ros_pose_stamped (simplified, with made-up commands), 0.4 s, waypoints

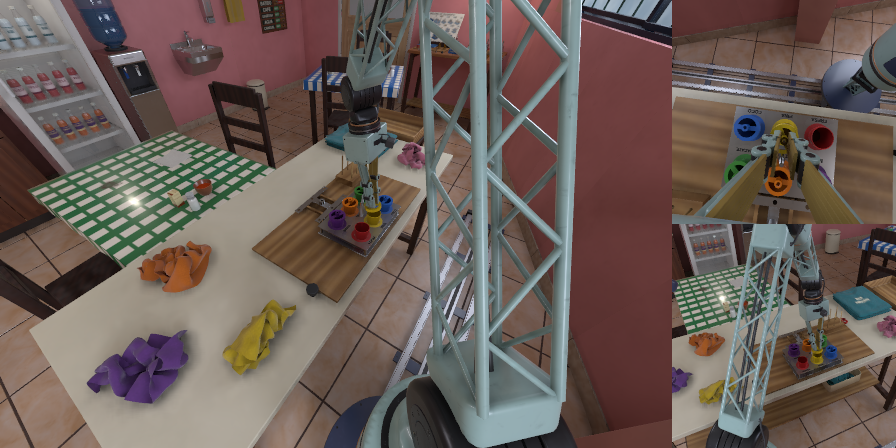R 644 -191 146, -15 -12 -98, -55 83 -2, 13. Base. Head -22 44. Camera 56 180 700, 66 -27 -70, -38 -93 0
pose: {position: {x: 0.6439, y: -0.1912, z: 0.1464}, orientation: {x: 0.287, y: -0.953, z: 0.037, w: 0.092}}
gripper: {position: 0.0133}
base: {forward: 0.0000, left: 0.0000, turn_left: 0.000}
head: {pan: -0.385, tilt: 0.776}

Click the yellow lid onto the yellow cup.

pose: {position: {x: 0.6442, y: -0.1907, z: 0.1396}, orientation: {x: 0.286, y: -0.953, z: 0.028, w: 0.091}}
gripper: {position: 0.0004}
base: {forward: 0.0001, left: -0.0001, turn_left: 0.000}
head: {pan: -0.384, tilt: 0.777}
